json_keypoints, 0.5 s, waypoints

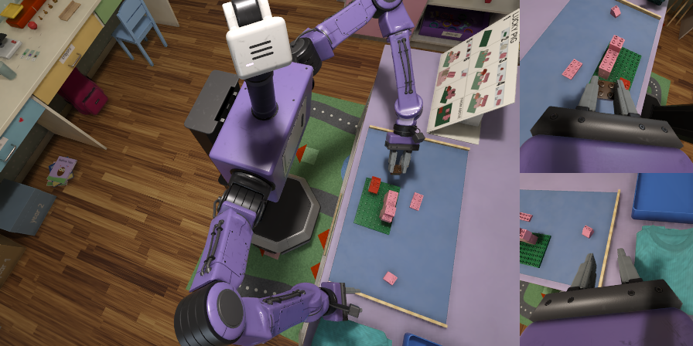R 429 -346 146, 66 24 -71, 34 -94 0, 40. L 461 114 133, 19 -71 -68, -97 -26 0, 30. Base. Camera 258 -362 1077, -24 30 -92, 93 36 -13
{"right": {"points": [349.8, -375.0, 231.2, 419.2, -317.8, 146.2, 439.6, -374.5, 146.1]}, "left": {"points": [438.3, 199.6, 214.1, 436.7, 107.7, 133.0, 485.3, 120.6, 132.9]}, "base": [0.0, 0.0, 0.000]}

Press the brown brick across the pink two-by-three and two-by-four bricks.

{"right": {"points": [349.9, -375.3, 230.9, 419.3, -318.0, 146.0, 439.7, -374.7, 145.9]}, "left": {"points": [480.8, 102.6, 198.8, 460.4, 13.3, 118.7, 500.8, 13.3, 118.6]}}
